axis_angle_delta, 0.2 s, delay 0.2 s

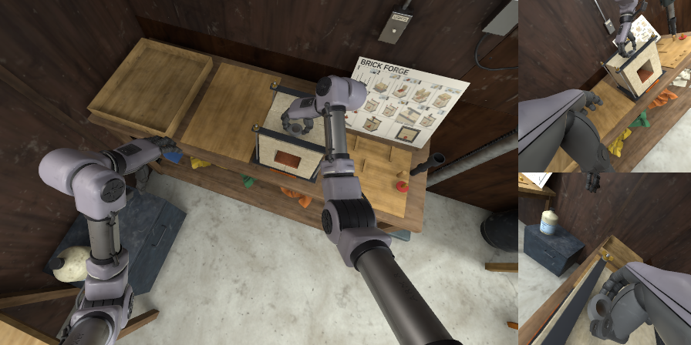R 637 -125 273, 0 0 -100, 34 94 0, 40, tips 16 18 124, 23 73 125, 5 73 125, -12 43 55, -28 40 51. L 450 270 361, 0 0 -100, -86 50 0, 96, tips 15 25 117, 27 -118 116, 5 -119 117, -17 -119 114, -42 -113 95. Base. Head 0 68. Camera 216 0 934, 37 0 -93, 0 -100 0

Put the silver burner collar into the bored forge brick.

right position: 0.0 0.0 -0.1; rotation: -0.22 -0.95 -0.22 0.1; gripper: 2.7; thumb: 0.0 -0.1 0.0; ring: 0.0 0.0 0.0; little: 0.0 -0.1 0.0
left position: 0.0 0.0 0.0; thumb: 0.0 0.0 0.0; index: 0.0 -0.1 -0.1; middle: 0.0 -0.1 0.1; ring: 0.0 0.0 0.0; little: 0.0 -0.2 -0.1
base: 0.0 0.0 0.0
